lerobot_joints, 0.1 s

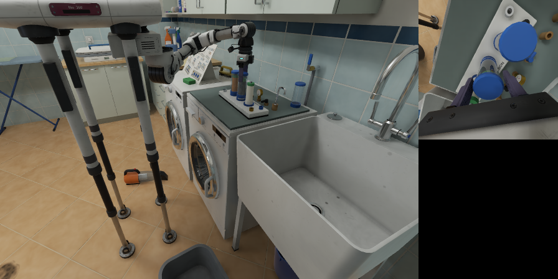R joints -46 104 72 114 -110 -101 156, 646 -93 1014, -1 0 -100, 73 68 0, 64. Torso joints 583. Base. Camera 78 -1023 1307, 31 79 -53, 93 -38 -1
{"j1.pos": -46.5, "j2.pos": 103.6, "j3.pos": 71.8, "j4.pos": 113.7, "j5.pos": -110.4, "j6.pos": -100.8, "j7.pos": 156.0, "grip.pos": 58, "t1.pos": 583.4, "forward.pos": 0.0, "left.pos": 0.0, "turn_left.pos": 0.0}

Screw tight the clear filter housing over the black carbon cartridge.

{"j1.pos": -46.5, "j2.pos": 103.8, "j3.pos": 71.8, "j4.pos": 113.6, "j5.pos": -110.6, "j6.pos": -100.8, "j7.pos": 154.5, "grip.pos": 58, "t1.pos": 583.5, "forward.pos": -0.1, "left.pos": 0.0, "turn_left.pos": 0.0}
